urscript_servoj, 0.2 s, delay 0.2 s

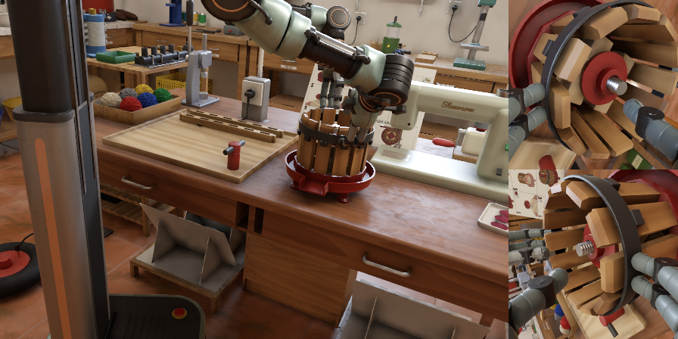R joints 29 -3 42 53 -77 77, 545 -15 202, -1 81 -59, -1 -59 -81, 56, tips 0 -31 144, 12 42 147, -12 43 147. L joints 25 1 61 32 -87 87, 544 127 198, -1 -52 -86, 1 -86 52, 68, tips 0 36 145, 12 -50 146, -12 -49 146. Torso joints 945. Base. Camera 254 -904 470, 8 91 -41, 100 -6 8
servoj([0.5137, -0.0576, 0.7314, 0.9245, -1.3512, 1.3387]) # right
rq_move(142) # right
set_thumb([0.000, -0.031, 0.144]) # right
set_index([0.012, 0.042, 0.147]) # right
set_middle([-0.012, 0.043, 0.147]) # right
servoj([0.4282, 0.0203, 1.0645, 0.5626, -1.5172, 1.5267]) # left
rq_move(117) # left
set_thumb([0.000, 0.036, 0.145]) # left
set_index([0.012, -0.050, 0.146]) # left
set_middle([-0.012, -0.049, 0.146]) # left
set_torso([0.945])
set_base([0.000, 0.000, 0.0000])

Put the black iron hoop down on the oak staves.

servoj([0.5205, -0.0610, 0.7081, 0.9350, -1.3416, 1.3256]) # right
rq_move(175) # right
set_thumb([0.000, -0.030, 0.144]) # right
set_index([0.012, 0.036, 0.147]) # right
set_middle([-0.012, 0.037, 0.147]) # right
servoj([0.4319, 0.0167, 1.0495, 0.5689, -1.5056, 1.5215]) # left
rq_move(148) # left
set_index([0.012, -0.043, 0.146]) # left
set_middle([-0.012, -0.042, 0.146]) # left
set_base([0.000, 0.000, -0.0002])
